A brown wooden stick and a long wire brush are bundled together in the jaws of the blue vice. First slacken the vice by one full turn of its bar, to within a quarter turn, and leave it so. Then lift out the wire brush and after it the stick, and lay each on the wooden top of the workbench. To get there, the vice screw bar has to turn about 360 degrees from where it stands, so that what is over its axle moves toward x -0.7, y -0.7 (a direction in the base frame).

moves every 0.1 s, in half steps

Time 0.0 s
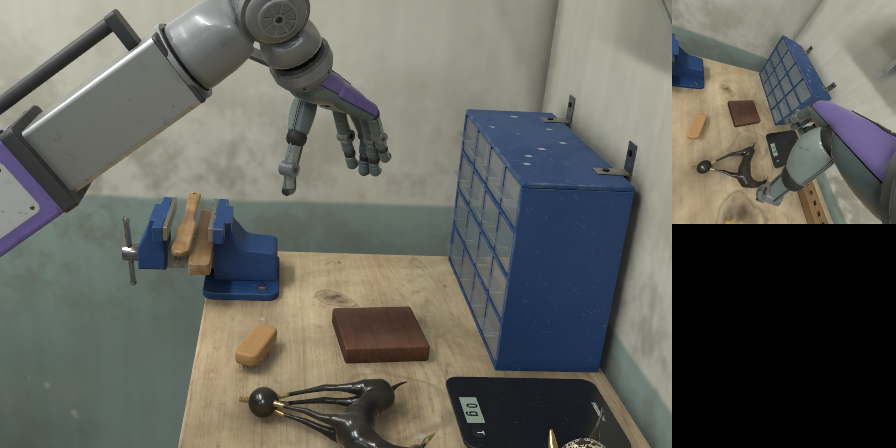C522 R502582480500600500567500575093t515490622i521603619m504605623r487605619l472601598e466548456

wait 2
Ri501500500r500493502l500498501
Ri502500500m501500500r500464501l501481507
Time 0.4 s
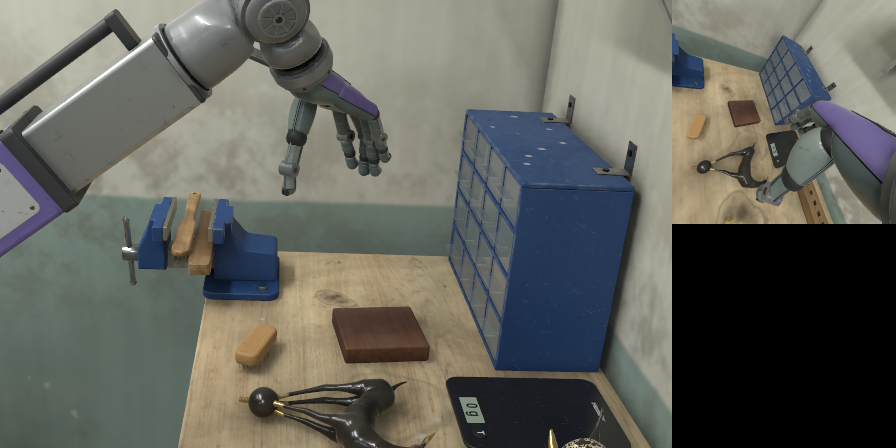C522 R502582480500600500567500575093t515490622i521603619m504605623r487604620l472601599e466548456

Rm502500500r501442485l504457503
Rm502500500r503438464l509439482
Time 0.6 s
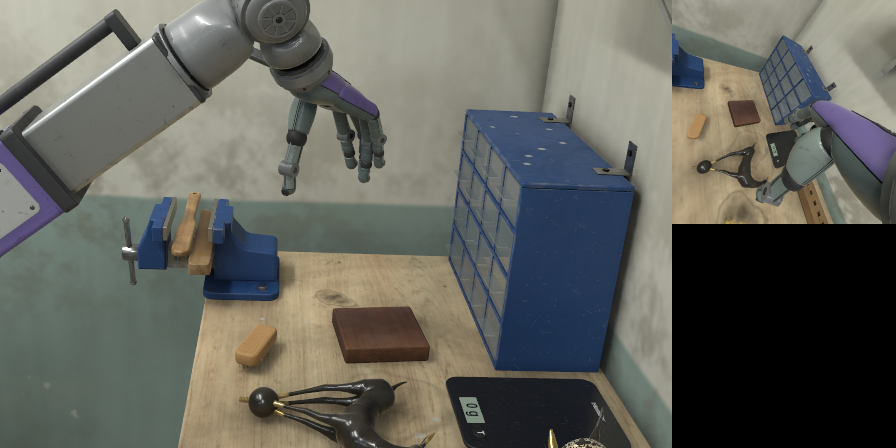C522 R502582480500600500567500575093t515490622i523603619m505605623r487572621l473583605e466548456

Ri501500500r504460461l509451468
Rr503483471l507473470
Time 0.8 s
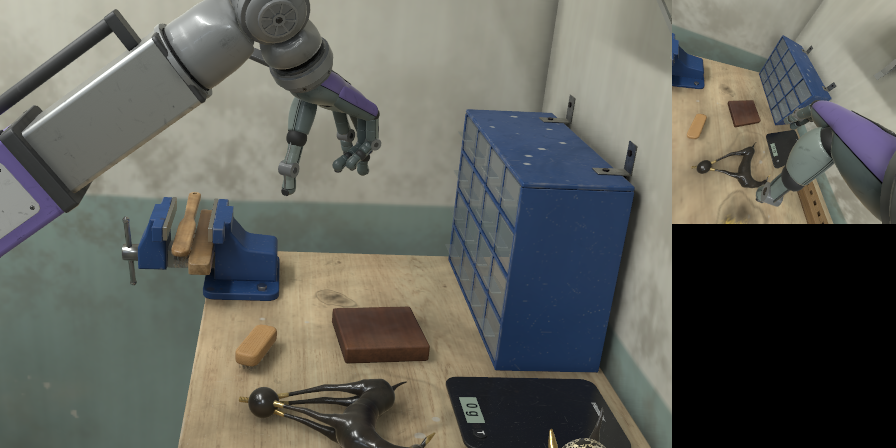C522 R502582480500600500567500575093t515490622i523603619m506605623r490536592l479541589e466548456

Rr501497489l503492483
Rr500499495
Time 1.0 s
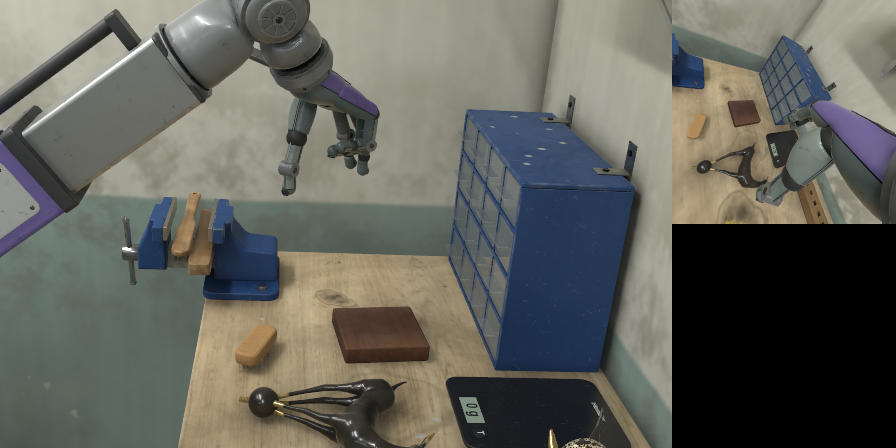C522 R502582480500600500567500575093t515490622i524603619m506605623r491532581l481533574e466548456

R497508516498504502500r500499497
R495520540494512506500l501500498
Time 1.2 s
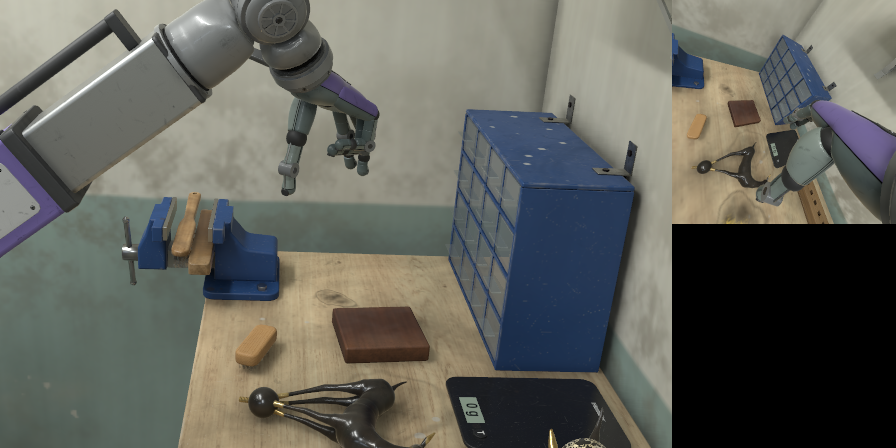C522 R502583482499600500567501574093t515490622i524603619m506605623r491532580l481533572e466548457

R488534569491520511500l501500499
R486544589487524515500
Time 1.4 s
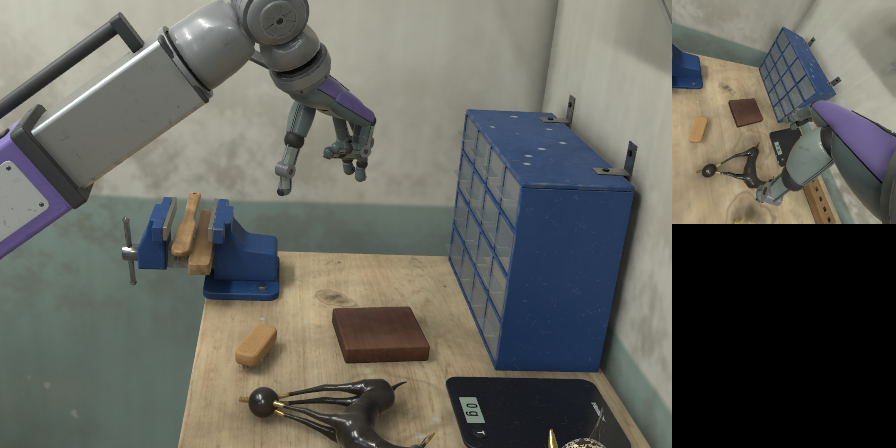C522 R500587488495600496572506569093t515490622i524603619m506605623r491532579l482532571e465550465

R480548599487528513500
R474548598487528509500
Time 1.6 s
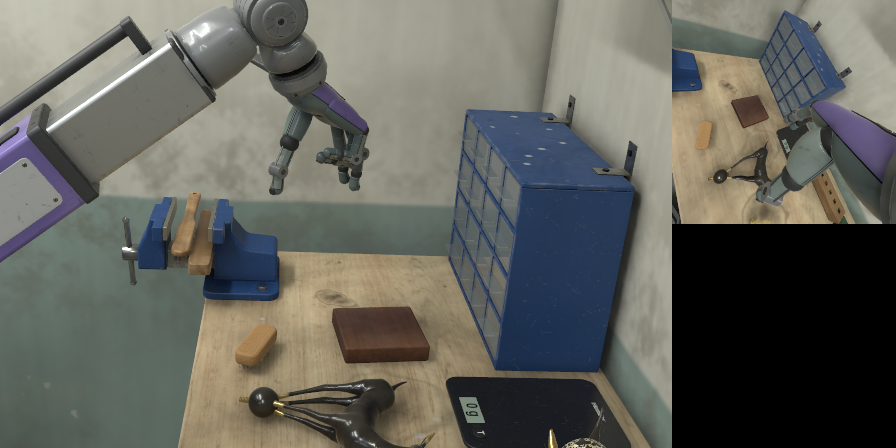C522 R498592498489599492578513561093t515490622i524603619m506605623r491532579l482532571e465553477

R468548598486528505500
R464546596486528501500
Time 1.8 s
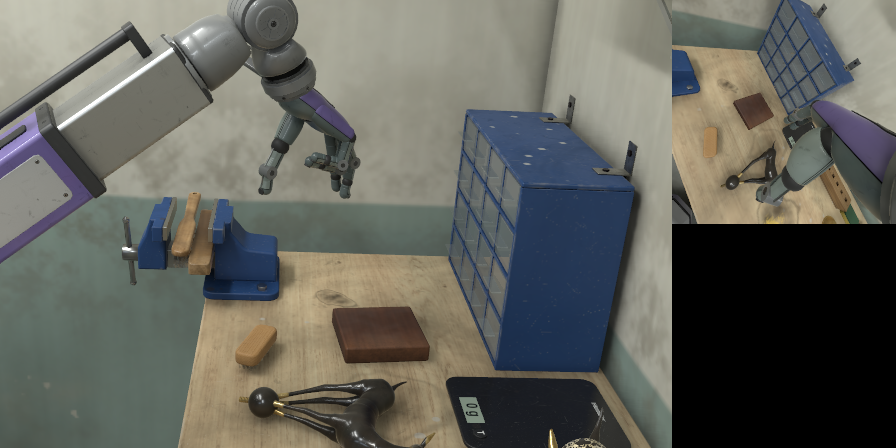C522 R496596506487598489582517554093t515490622i524603619m506605623r491532579l482532571e461556489

R458546597486528497500
R452544595486526493500
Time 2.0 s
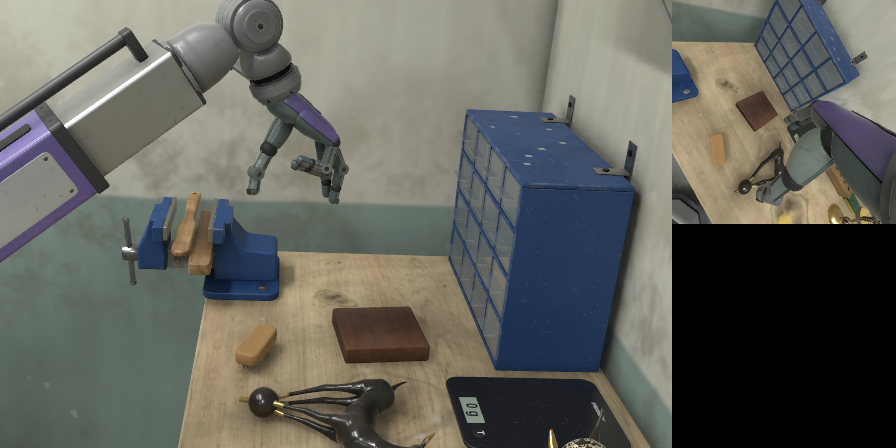C522 R492601516485598485588520544093t515490622i524603619m506605623r491532579l482532571e456560501

R448542592487526487500
R444540590489524483500
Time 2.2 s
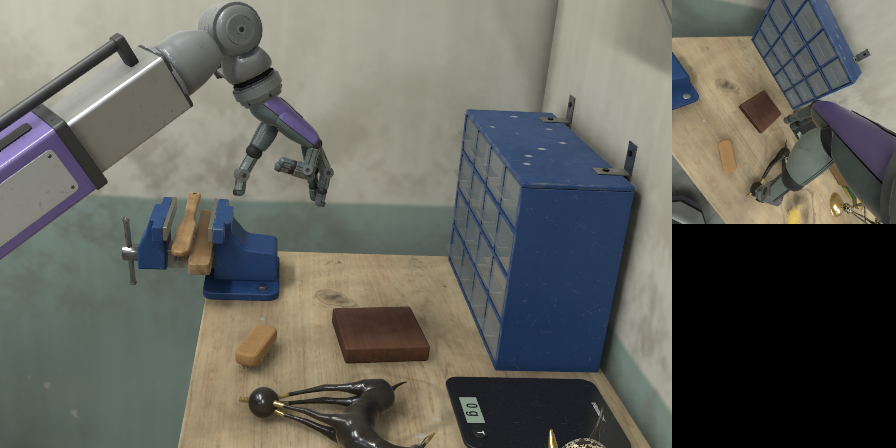C522 R486607529488597480593518532093t515490622i524603619m506605623r491532579l482532571e450565513

R439538588493522478500
R435536586494520476500
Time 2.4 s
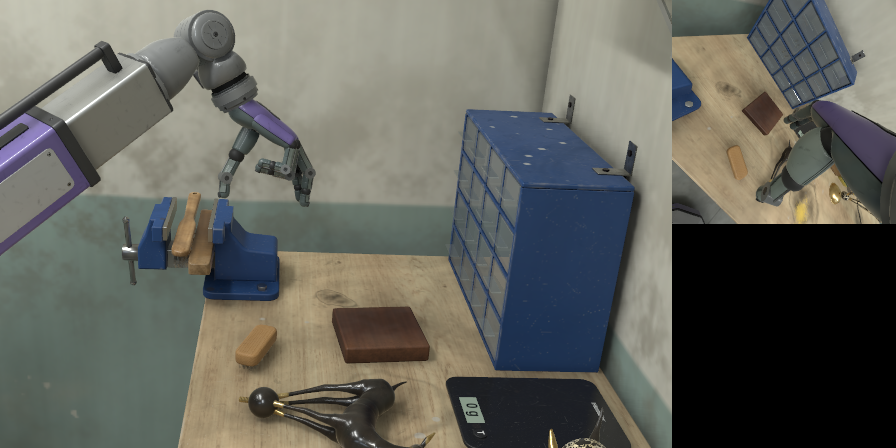C522 R479611538494597477597511523093t515490622i524603619m506605623r491532579l482532571e441570524

R431534583498518474500
R427532581500514470500
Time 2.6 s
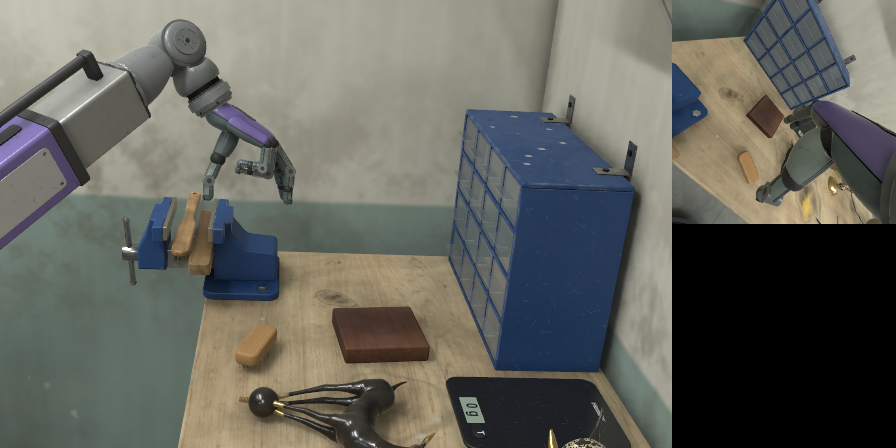C522 R474614545499597476598505518093t515490622i524603619m506605623r491532579l482532571e431575533

R421528577504512466500
R417528575508508465500
